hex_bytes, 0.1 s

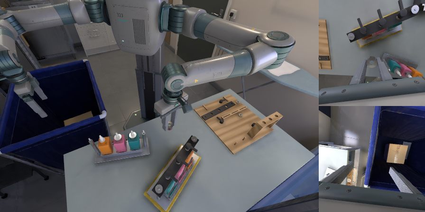R -597 559 504, 0 100 0, -46 0 89, 128. L 50 527 366, 0 100 0, -78 0 -62, 36. Base. Camera 789, 1 74 67, 100 -1 0

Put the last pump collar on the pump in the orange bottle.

8008008008008008000007678FC8218027FA7E1C41800800800
